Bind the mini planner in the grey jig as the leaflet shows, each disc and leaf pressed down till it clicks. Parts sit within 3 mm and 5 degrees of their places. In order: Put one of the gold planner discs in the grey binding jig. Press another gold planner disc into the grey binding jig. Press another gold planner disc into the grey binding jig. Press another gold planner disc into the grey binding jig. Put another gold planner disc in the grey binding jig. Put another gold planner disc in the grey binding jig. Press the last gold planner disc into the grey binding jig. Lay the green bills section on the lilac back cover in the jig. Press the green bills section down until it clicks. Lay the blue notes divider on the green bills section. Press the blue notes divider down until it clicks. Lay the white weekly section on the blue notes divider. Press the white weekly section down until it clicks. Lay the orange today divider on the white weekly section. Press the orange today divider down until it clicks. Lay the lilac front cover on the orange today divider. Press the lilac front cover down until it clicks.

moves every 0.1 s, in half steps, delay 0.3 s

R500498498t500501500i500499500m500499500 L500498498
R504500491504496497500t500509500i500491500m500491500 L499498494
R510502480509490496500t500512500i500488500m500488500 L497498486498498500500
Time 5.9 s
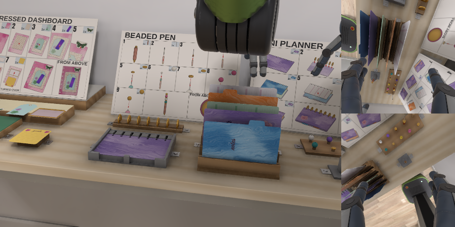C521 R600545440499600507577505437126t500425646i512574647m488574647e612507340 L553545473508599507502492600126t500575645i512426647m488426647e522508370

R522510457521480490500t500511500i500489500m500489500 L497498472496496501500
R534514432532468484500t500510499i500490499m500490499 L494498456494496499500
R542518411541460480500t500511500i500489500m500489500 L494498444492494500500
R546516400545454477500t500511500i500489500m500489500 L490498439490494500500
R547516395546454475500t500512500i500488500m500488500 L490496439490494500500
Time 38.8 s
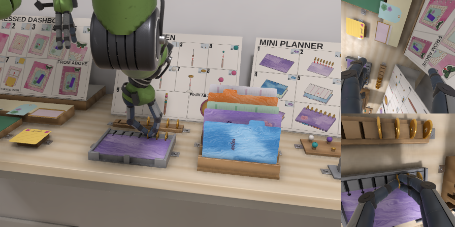C521 R485598478523597505597478487000t500494643i512508646m488508646e483519389 L419545532509600497494503600126t500575645i512426647m488426647e389514437

hold
hold
hold
hold
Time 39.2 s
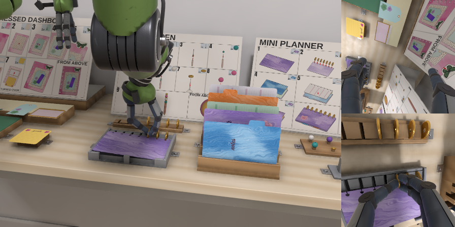C521 R485597478522597505597478487000t500493643i512508646m488508646e483520388 L419545532509600497494503600126t500575645i512426647m488426647e388514437

R500502498
R500510498t500520489i500482492m500482492
Rt500507497i500493498m500494498
Rt500499500i500501500m500501500
Rt500498500i500502500m500502500
Rt500497500i500503500m500503500
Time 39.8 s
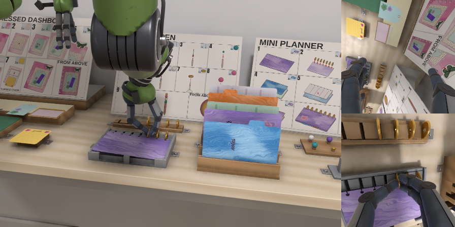C521 R485597478522597505597478487000t500493643i512509646m488508646e483519388 L419545531509600497494503600126t500575645i512426647m488426647e388514437

hold
hold
Rt500497501
hold
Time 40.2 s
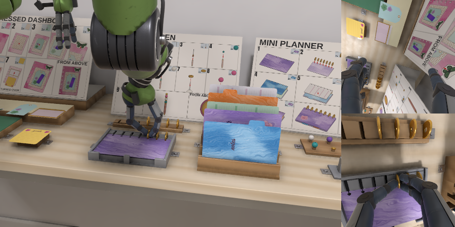C521 R485598478522597505597478487003t500491643i512512647m488512647e483519389 L419545531509600497494503600126t500575645i512426647m488426647e388514437

R500496498
R498486500t500497501
R498470511
R497458527i500502500m500502500
R496458554500502502500t500498501
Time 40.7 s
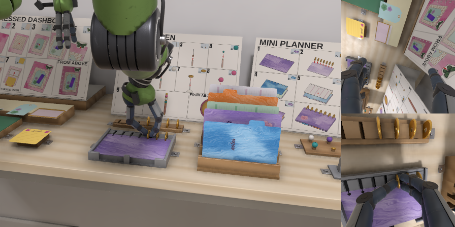C521 R485598478522597505597478487005t500490643i512512647m488512647e483519389 L419545531509600497494503600126t500575645i512426647m488426647e388514437

R494468578501504506500t500497502
R493482603503506507500
R493492613504506509500
R494498599503506507500t500499500
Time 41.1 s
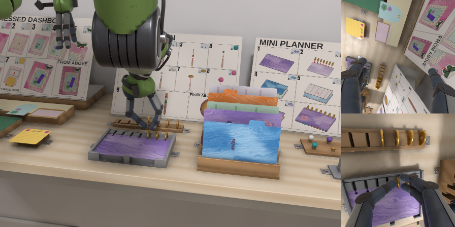C521 R485592482522597505597478487009t500488644i512513647m488513647e483519392 L419545531509600497494503600126t500575645i512426647m488426647e388514437

R495498572503504506500
R497498539
R497498517
R499498504500500502500
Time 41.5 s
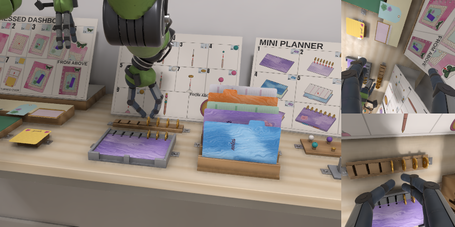C521 R484591499518598505597483483012t500485646i512514647m488514647e484512409 L419545532509600497494503600126t500575645i512426647m488426647e388514437

hold
hold
hold
hold
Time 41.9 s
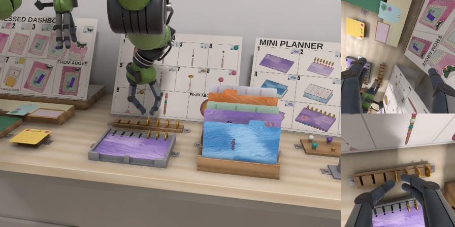C521 R483591504517598506597484482012t500485645i512514647m488514647e485509415 L419545531509600497494503600126t500575645i512426647m488426647e388514437

hold
hold
R499502496
R502510498
